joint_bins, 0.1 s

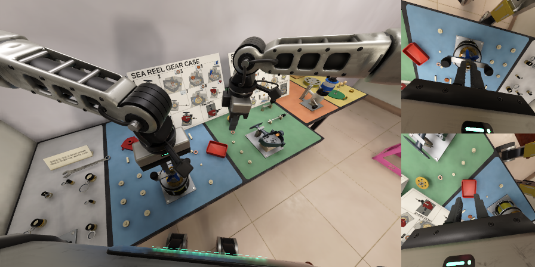R joints 99 27 -102 98 -83 81 -19, 441 -79 982, 0 0 -100, -100 2 0, 28. L joints 104 35 -108 136 -90 75 130, 276 99 962, 0 0 -100, -51 86 -1, 12. Torso joints 438. Base. Head 4 50. Camera 117 5 1306, 64 5 -77, 7 -100 0

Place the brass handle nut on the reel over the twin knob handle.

128 128 128 128 128 128 128 64 127 128 127 128 127 128 128 0 128 128 128 128 128 128
